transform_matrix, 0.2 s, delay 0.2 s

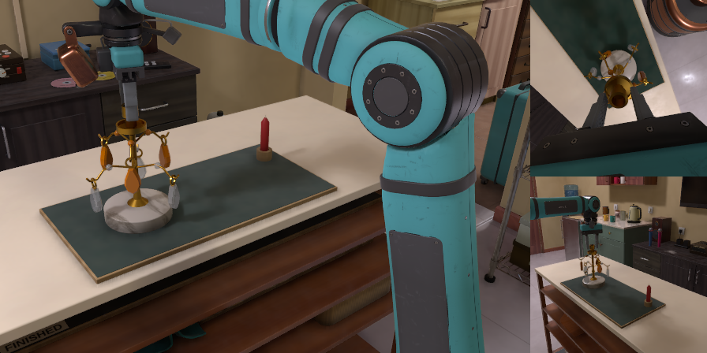R 741 -21 238, 0 -1 -100, -88 48 0, 41. Camera -57 567 615, 56 -69 -47, -77 -64 3
matrix: -0.480 -0.877 -0.004 0.741 -0.877 0.480 -0.005 -0.021 0.007 0.001 -1.000 0.238; gripper: 0.041

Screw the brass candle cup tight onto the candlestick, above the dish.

matrix: 0.552 -0.834 -0.004 0.740 -0.834 -0.552 -0.008 -0.021 0.005 0.007 -1.000 0.238
